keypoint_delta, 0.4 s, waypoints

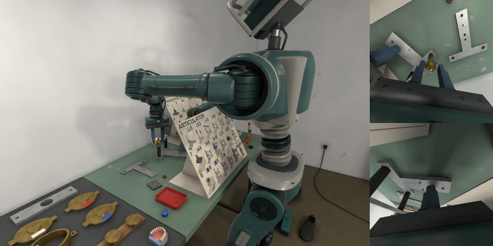R -25 478 973, -34 84 -43, 94 31 -14, 0. L -136 404 932, 0 100 -1, -94 0 -33, 33. Base. Camera 510, 0 32 95, 100 1 0

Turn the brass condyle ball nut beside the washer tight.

R500508499500502502500502502 L499502501505500500494500502 B500500500
